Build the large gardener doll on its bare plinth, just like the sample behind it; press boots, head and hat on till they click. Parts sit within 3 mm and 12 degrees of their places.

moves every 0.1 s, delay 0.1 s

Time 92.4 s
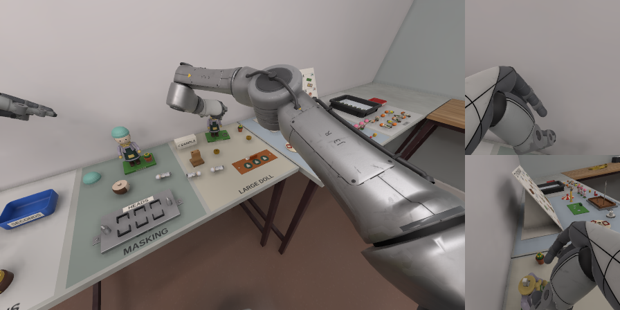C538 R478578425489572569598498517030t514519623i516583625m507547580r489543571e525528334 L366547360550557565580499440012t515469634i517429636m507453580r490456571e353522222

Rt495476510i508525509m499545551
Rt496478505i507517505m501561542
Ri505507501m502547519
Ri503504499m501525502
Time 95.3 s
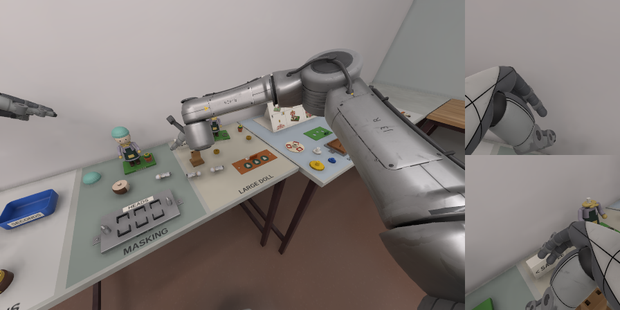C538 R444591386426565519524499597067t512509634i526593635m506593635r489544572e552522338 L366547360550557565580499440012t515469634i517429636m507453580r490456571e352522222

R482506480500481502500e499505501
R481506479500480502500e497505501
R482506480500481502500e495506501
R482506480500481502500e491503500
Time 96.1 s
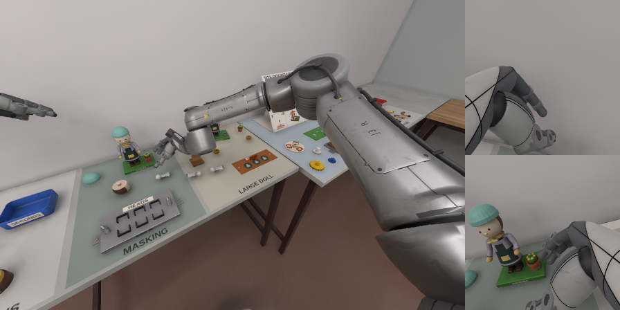C538 R428597368424561476470500595067t512509634i526593635m506593635r489544572e548524339 L366547360550557565580499440012t515469634i517429636m507453580r490456571e352522222

R481507480499481502500
R480506480499481502500
R481505482499483501500
R484505483499485501500
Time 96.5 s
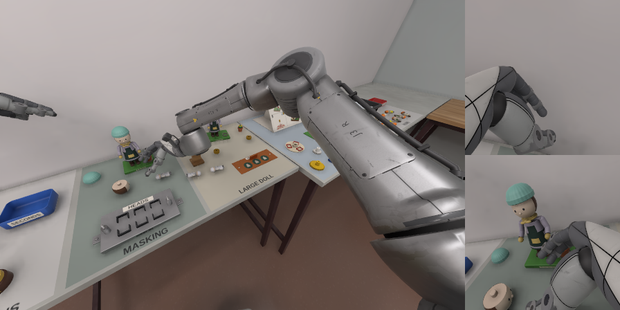C538 R420600359432558456445500584067t512509634i526593635m506593635r489544572e536522336 L366547360550557565580499440012t515469634i517429636m507453580r490456571e353522222

R487504486500487501500
R490503489500490501500
R494501492500494501500
R498500495
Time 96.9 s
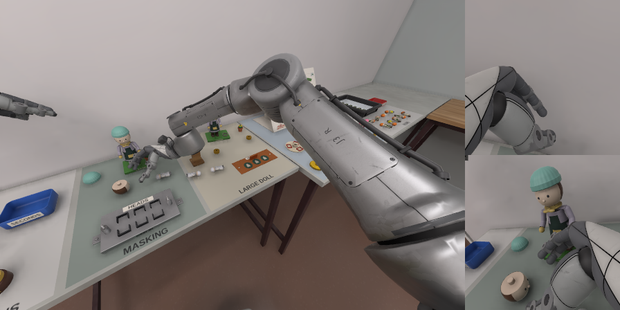C538 R415602353440558444432500573067t512509634i526593635m506593635r489544572e526524333 L366547360550557565580499440012t515469634i517429636m507453580r490456571e353522222

R501499498500499500500
hold
hold
hold
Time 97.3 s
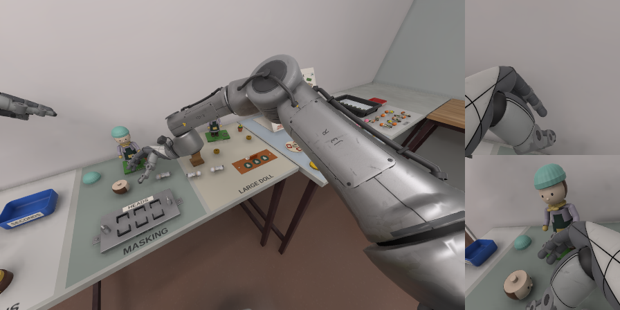C538 R415602352441558443430500572067t512509634i526593635m506593635r489544572e525524333 L366547360550557565580499440012t515469634i517429636m507453580r490456571e353522222

hold
hold
R500499500
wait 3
R495504493
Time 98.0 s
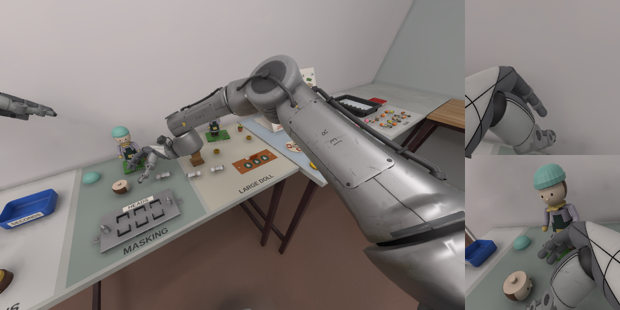C538 R414602353441558443431500572067t512509634i526593635m506593635r489544572e525525333 L366547360550557565580499440012t515469634i517429636m507453580r490456571e353522222

R488509486
R484511483
R486509484
R489507487
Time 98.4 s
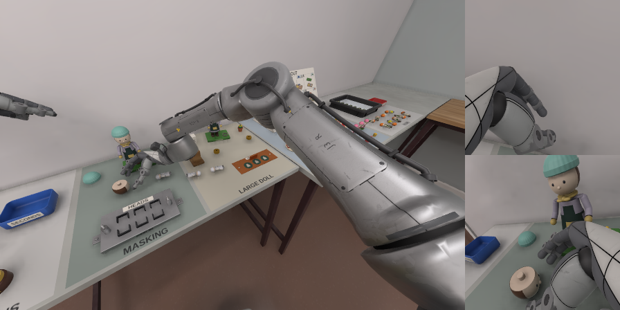C538 R409605348441558443430500572067t512509634i526593635m506593635r489544572e522527332 L366547360550557565580499440012t515469634i517429636m507453580r490456571e353522222

R491506489
R492504491500501500500
R494502492
R497500494
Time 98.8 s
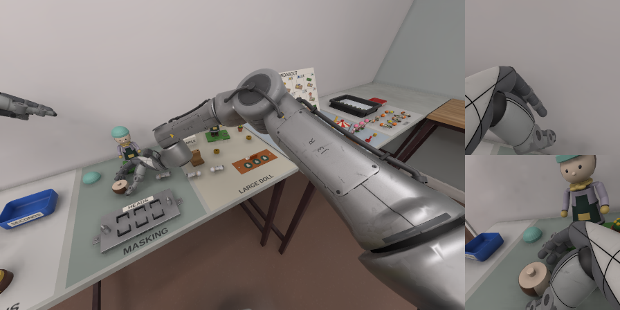C538 R405608344441558443431500572067t512509634i526593635m506593635r489544572e519530331 L366547360550557565580499440012t515469634i517429636m507453580r490456571e353522222

hold
R501499499
hold
Rt500502500i500498500m500498500
Rt501506500i500495500m500495500
hold
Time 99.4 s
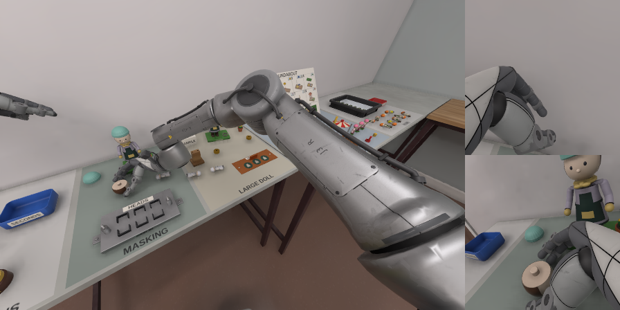C538 R404608343441558443431500572066t512510634i526592635m506592635r489544572e518530331 L366547360550557565580499440012t515469634i517429636m507453580r490456571e353522222

Rt501505500i500495500m500495500
Rt501504500i500495500m500495500
Rt501504500i500495500m500495500
Ri500495500m500495500
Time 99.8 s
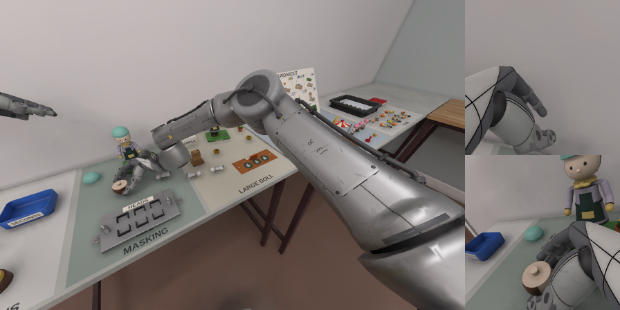C538 R404608343441558443431500572053t513517634i526585635m506585635r489544572e518530331 L366547360550557565580499440012t515469634i517429636m507453580r490456571e353522222

Rt500503500i500495500m500495500
Rt501503500i500495500m500496500
Rt501503500i500495500m500496500
Rt500499500i500499500m500495500
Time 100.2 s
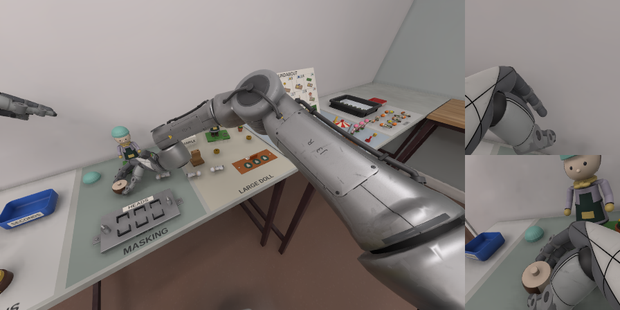C538 R404608343441558443431500572045t513519634i526580636m506580635r489544572e518530331 L366547360550557565580499440012t515469634i517429636m507453580r490456571e353522222

Rt500507499i499497499m500497499r500500499
Rt502521496i499490498m500492497r500500497
Rt503535491i498484496m500487495
Rt503536490i498483496m500485495r500500497
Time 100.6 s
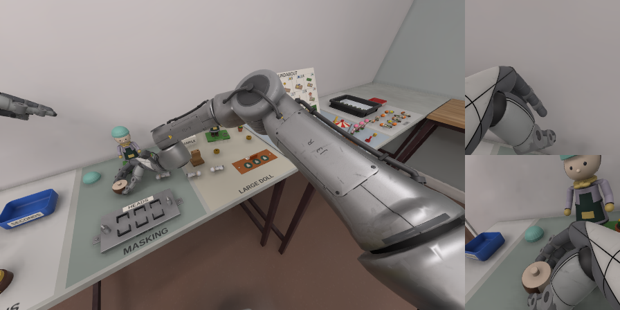C538 R404608343441558444431500572042t514520634i526579635m506579635r489544570e518530331 L366547360550557565580499440012t515469634i517429636m507453580r490456571e353522222

Rt503535490i498481496m500483495r500500497
R501498499t503535489i498481495r500500497
R501491500t503535489r500500497
R502484500t503535489r500501497
R507477504500504500500t503535489r500501497
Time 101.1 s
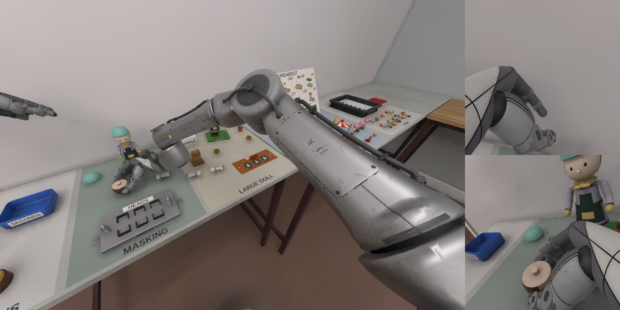C538 R404607343441558443431500572041t514521634i526578635m507578635r489544566e518529331 L366547360550557565580499440012t515469634i517429636m507453580r490456571e353522222

R513473508500508500500t503535489r500501497
R519468514500513500500t503535489r500501497
R523464517500516500500t503535489
R526463520500518500500t503535489r500501498
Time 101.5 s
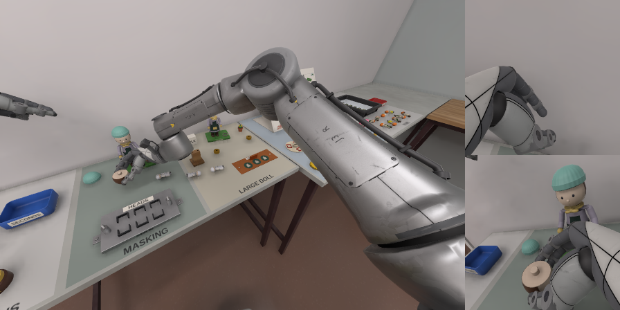C538 R408597347435558450439500579041t514521634i526578635m507578635r489545562e524520331 L366547360550557565580499440012t515469634i517429636m507453580r490456571e353522222

R526464520500519500500t503535489r500501499
R527467521500519500500t503535489
R527470521500520500500t503535489r500501500
R526473520500520500500t503535489
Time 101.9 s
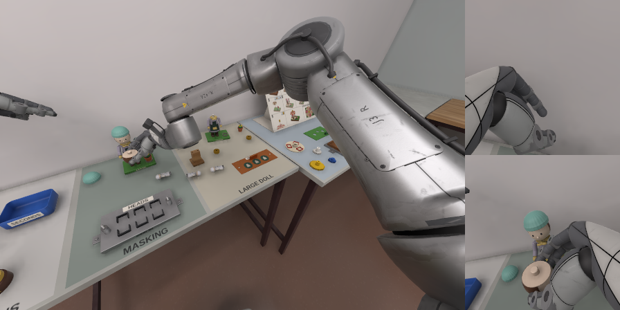C538 R418583357424558469463500593041t514521634i526578635m507578635r489546560e538511332 L366547360550557565580499440012t515469634i517429636m507453580r490456571e352522222

R525476520500519500500t503535489
R525479520500519500500t503535489
R525482520500519500500t503535489
R525485521500520500500t503535489
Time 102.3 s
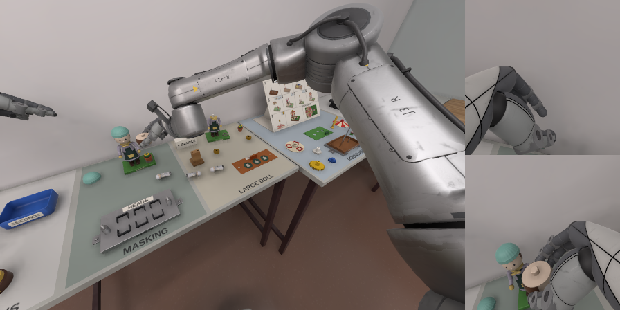C538 R428573367419558492490501599041t514521634i526578635m507578635r489547560e548507333 L366547360550557565580499440012t515469634i517429636m507453580r490456571e352522222

R525487521500520500500t503535489
R525490521501520500500t503535489
R524493521501520500500t503535489
R524497521500520500500t503535489e493496498
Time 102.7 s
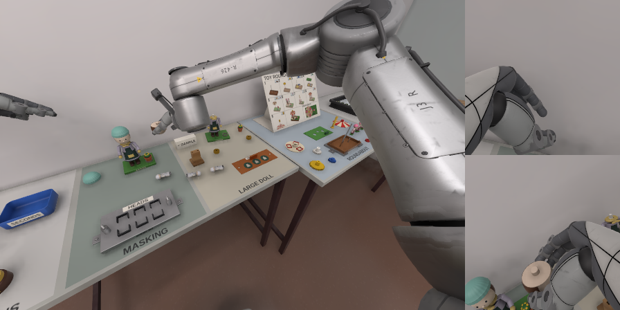C538 R438567377420558515518501598041t514521634i526578635m507578635r489547560e552504332 L366547360550557565580499440012t515469634i517429636m507453580r490456571e352522222

R524499521500520500500t503535489
R523500521500520499500t503535489
R523501521500520499500t503535489
R523501522500520500500t503535489
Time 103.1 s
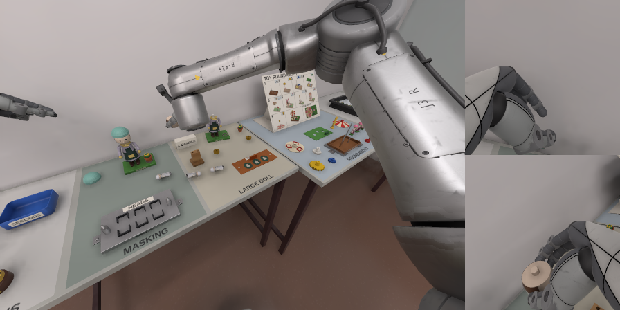C538 R448567387427558536545501589041t514521634i526578635m507578635r489547560e550503331 L366547360550557565580499440012t515469634i517429636m507453580r490456571e352522222

R523502522501520500500t503535489
R523503522501520500500t503535489
R523503522500520500500t503535489
R523503522500520500500t503535489
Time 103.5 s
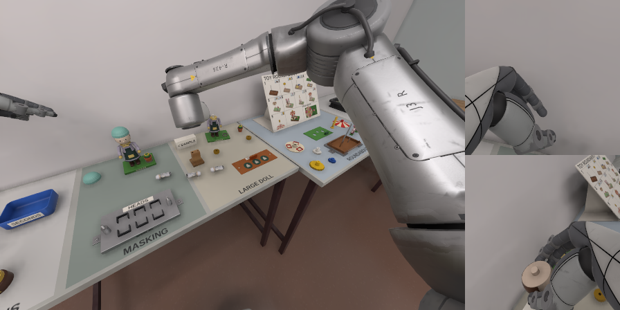C538 R458568397440557555568500573041t514521634i526578635m507578635r489547560e546504331 L366547360550557565580499440012t515469634i517429636m507453580r490456571e352522222

R523504522500520499500t503535489
R523504522500520499500t503535489
R523504522500520500500t503535489
R523504522501520500500t503535489
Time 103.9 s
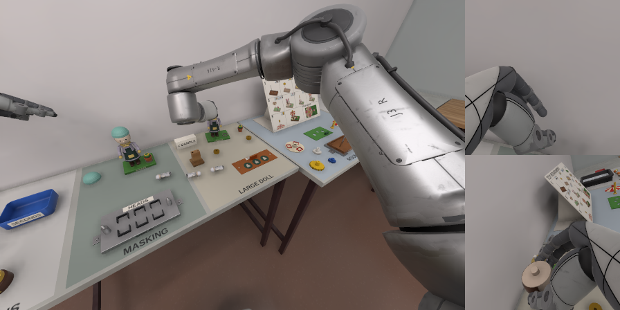C538 R468570407458558570586500552041t514521634i526578635m507578635r489547560e541508332 L366547360550557565580499440012t515469634i517429636m507453580r490456571e352522222

R522505521501519500500t503535489
R520505519500517500500t503535489
R518504516500515500500t503535489
R515503513501513500500t503535489
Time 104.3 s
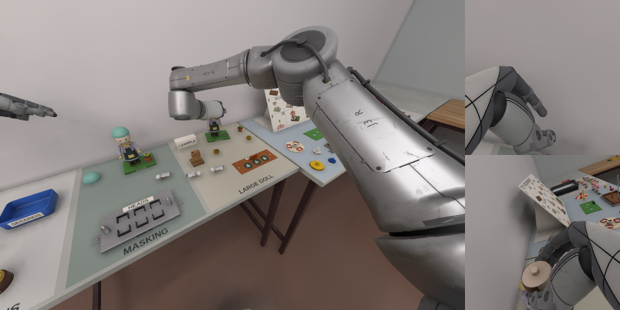C538 R477572417478558578596500527041t514521634i526578635m507578635r489547560e535515333 L366547360550557565580499440012t515469634i517429636m507453580r490456571e352522222

R511503510501509500500t503535489
R507501505501505500500t503535489
R503500501t503535489
Rt503535489
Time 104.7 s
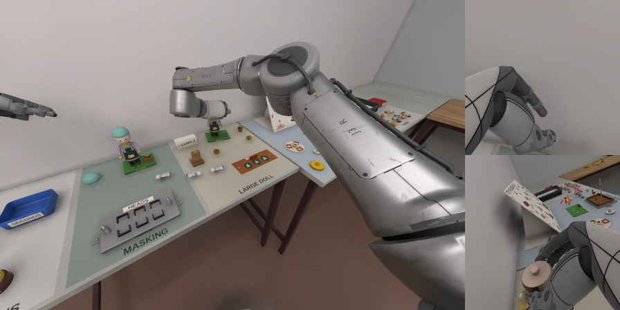C538 R482574421489558581599500514041t514521634i526578635m507578635r489547560e530520333 L366547360550557565580499440012t515469634i517429636m507453580r490456571e353522222

Rt503535489
R501499500t503535489
R497499507500501500500t503535489
R493499515t503535489
R492500517500501500500t503535489
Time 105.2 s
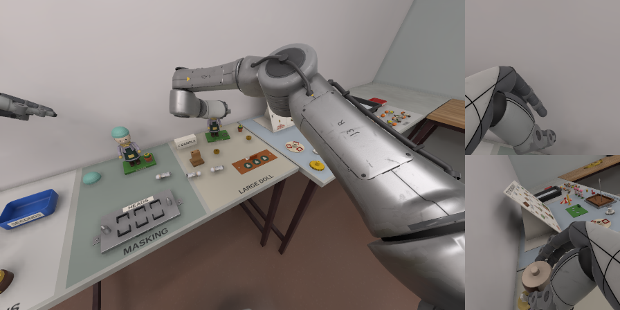C538 R482573423489558581599500513041t514521634i526578635m507578635r489547560e529521333 L366547360550557565580499440012t515469634i517429636m507453580r490456571e352522222

R493500515t503535489
R495500512t503535489
R496500509500500500500t503535489
R498501506t503535489
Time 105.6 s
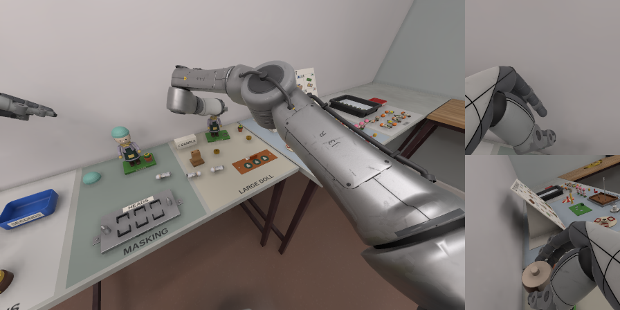C538 R478574429490558581599500512041t514521634i526578635m507578635r489547560e521527332 L366547360550557565580499440012t515469634i517429636m507453580r490456571e353522222

R499502504t503535489
R500503502t503535489i498482496
R501503499t503535489
R501503498t503535489
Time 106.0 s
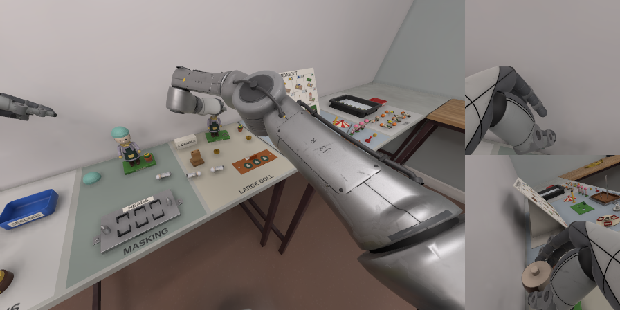C538 R477575432491558581599500512041t514521634i526578635m507578635r489547560e518531331 L366547360550557565580499440012t515469634i517429636m507453580r490456571e353522222

R502502498t503535489i497482495m499483494
R502502499t503535489
R502502499t503535489
R501502499t503535489
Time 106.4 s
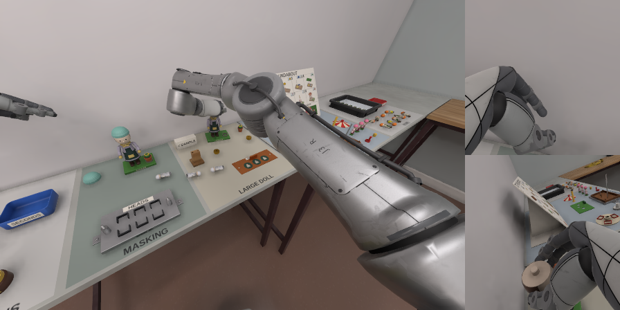C538 R477577432491558581599500512041t514521634i526578635m507578635r489547560e518531331 L366547360550557565580499440012t515469634i517429636m507453580r490456571e353522222

Rt503535489
Rt503535489
Rt503535489
Rt503535489
R501502499t503535489
R501504499t503535489
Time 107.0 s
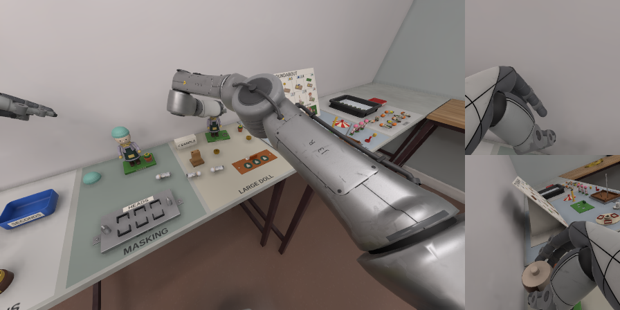C538 R477577432491558581599500512041t514521634i526578635m506578635r489547560e518532331 L366547360550557565580499440012t515469634i517429636m507453580r490456571e352522222

R501505499t503535489
R501505499t503535489
R501506499t503535489
R501507499t503535489
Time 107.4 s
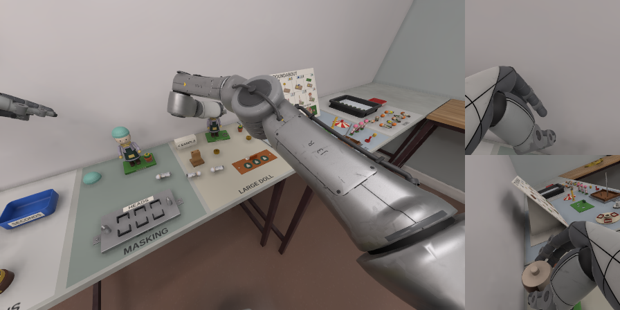C538 R477578432491558581599500512041t514522634i526578635m507578635r489547560e517533332 L366547360550557565580499440012t515469634i517429636m507453580r490456571e352522223

R501508499t503535489
R501508499t503535489
R501508499t503535489
R501509499t503535489
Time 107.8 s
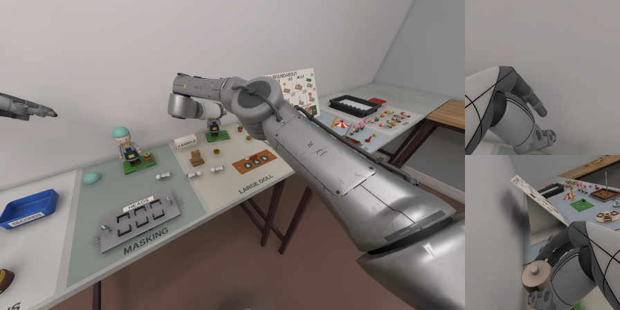C538 R477579432491557581599500512041t514522634i526578635m507578635r489547560e517533332 L366547360550557565580499440012t515469634i517429636m507453580r490456571e352522223

Rt503535489
R501508499499500500500t503535489
R501506499t503535489
R501503500t503535489
R501500500t503535489
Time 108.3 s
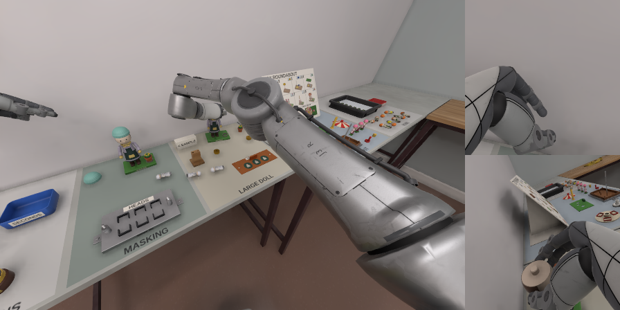C538 R477579432491557581599500511040t514522634i526578635m507578635r489547560e517534332 L366547360550557565580499440012t515469634i517429636m507453580r490456571e352522223

R501498499t503535489
Rt503535489
Rt503535489
Rt503535489
Rt503535489
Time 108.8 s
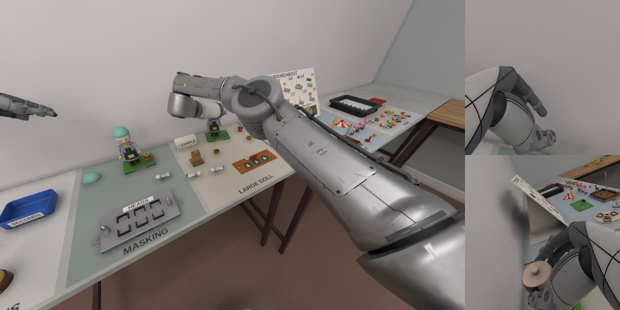C538 R477579432491558581599500512041t514521634i526578635m506578635r489547560e517533331 L366547360550557565580499440012t515469634i517429636m507453580r490456571e352522222

Rt502527493i498486497m500487496 L501501498t500501500i500499500
Rt501509498i499495499m500496499 L498511497499503501500t499505500i499496500
Rt500499500i500501500m500501500 L494523496498507501500t499508500i500492500
L490535494497510502500t499510500i500490500
Ri500501500m500501500 L489542492496511502500t498511500i500489500
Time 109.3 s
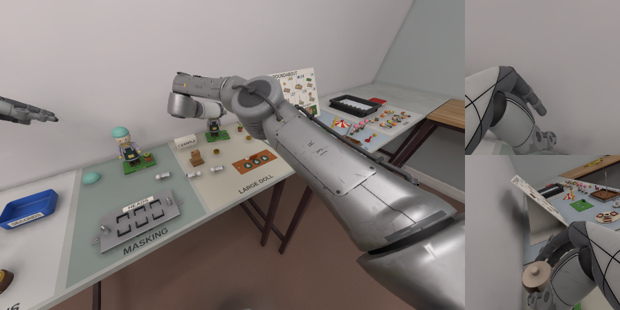C538 R477579432491558581599500512043t514520634i526579635m506579635r489547560e517533331 L365552359552558562577499436018t515474634i516426636m507453580r490456571e352522222

Rt500500499i500501500 L488546492496512502500t498511500i499489500
Rt500498500i500503500m500502500 L488548492496512503500t498511500i499489500
Rt499494500i500507500m500507500r500499503 L488547493496513503500t499509500i500491500
Rt499492500i500509500m500511500r500499505 L488547492496513504500
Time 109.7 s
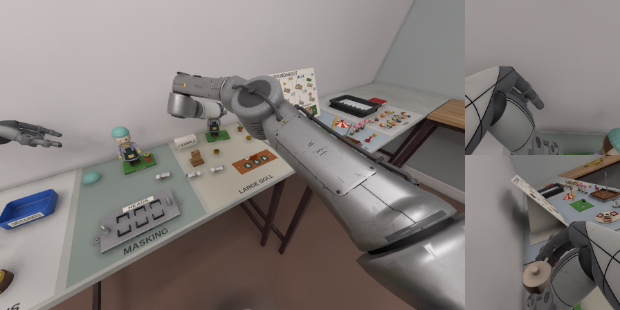C538 R477579432491558581599500512046t513519633i526581635m506581635r489547560e517533331 L360571356560563550565497424038t512487634i516412636m507453580r490456571e352524223

Rm500508500r500499506 L489545492497512504500
Rr500499506 L490544492497512504500
Rt500499500r500499505 L492538493497511503500
R501498497r500498504 L493532494497509503500e497516518
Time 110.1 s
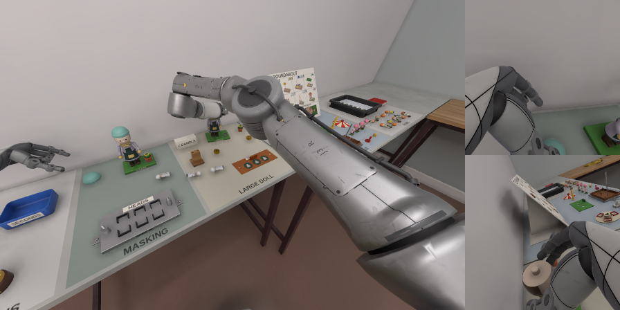C538 R477579432491558581599500512063t512511633i526590635m506591635r489545567e518533331 L355591352565567536551496414047t512492634i516406636m507453580r490456571e350529229

R502495491 L495526495498507503500e498513515
R504490483r500499502 L496519496499506502500e498513514
R506483475 L498511496
R508477471 L500503498
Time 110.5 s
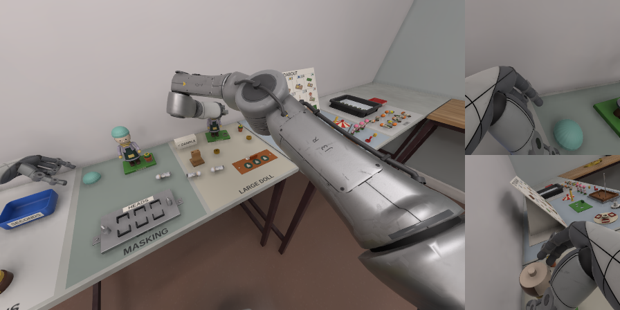C538 R477577429491558581599500512063t512511633i526590635m506591635r489543571e521529332 L353603350566570527542495409047t512492634i516406636m507453580r490456571e350534234

R517466475500496500500
R528458482500491500500 L501498499500500501500
R537455487499488500500
R541455487499487500500
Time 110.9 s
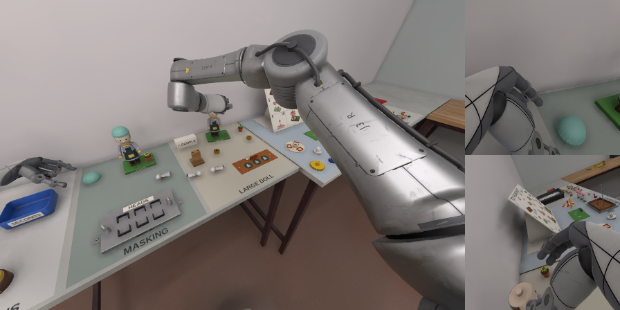C538 R483565420486557581598499518063t512511633i526590635m506591635r489543571e535513332 L353604350566570526541495409047t512492634i516406636m507453580r490456571e350535234

R542458487499486500500
R545461487499485500500
R549467486499484500500
R553473484500483501500
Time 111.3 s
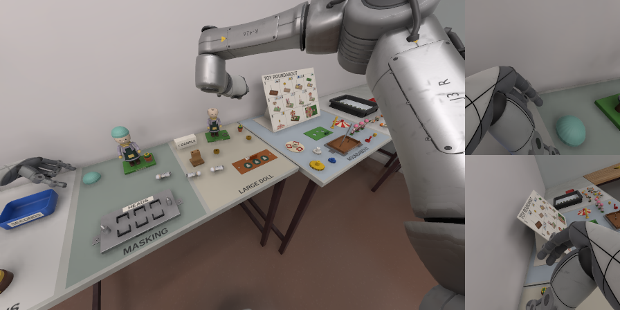C538 R499548415470558576593500537063t512511633i526590635m506591635r489543571e563497328 L352604350566571526541495409047t512492634i516406636m507453580r490456571e349535234

R556483484500482501500e579492472
R558491483500481500500
R558498483500481500500
R559503483499481500500
